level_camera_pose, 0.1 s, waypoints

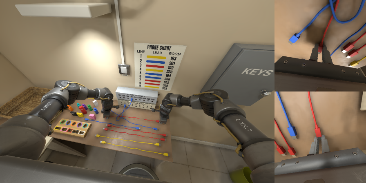R 206 759 374, -1 100 0, 14 0 99, 10. L -273 757 419, -22 98 -2, 10 0 -100, 14. Base. Camera 1572, 0 72 70, 100 0 0
R552690344499600500514500599010 L432689355478598498510500400014 B500500500

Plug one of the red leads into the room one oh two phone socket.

R549675334500600500515500599000 L429674345478598498509500400000
